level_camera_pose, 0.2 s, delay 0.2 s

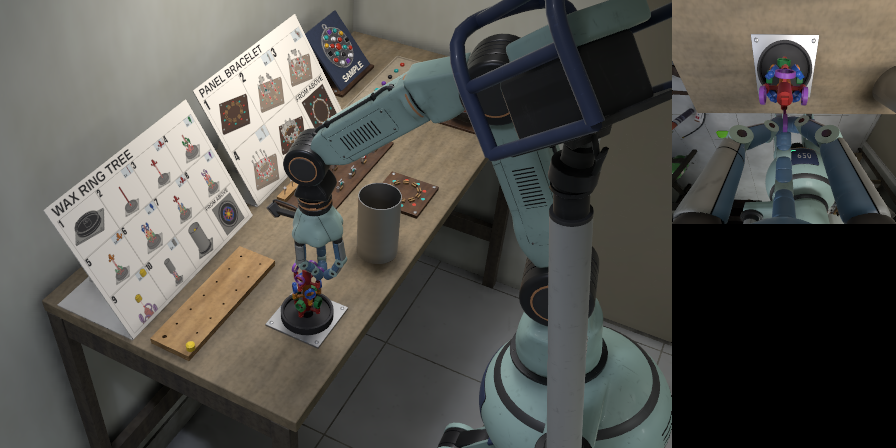R -16 1039 1078, 8 100 -4, 85 -5 52, 1, tips 0 -7 147, 7 4 147, -9 5 147. Base. Camera 1186, 1 65 76, 100 -1 0
R496760519508600496585495552001t500500500i500500500m500500500 B500500500

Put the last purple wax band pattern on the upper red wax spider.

R495762519513599493585493553000t500501499i499499499m502499499
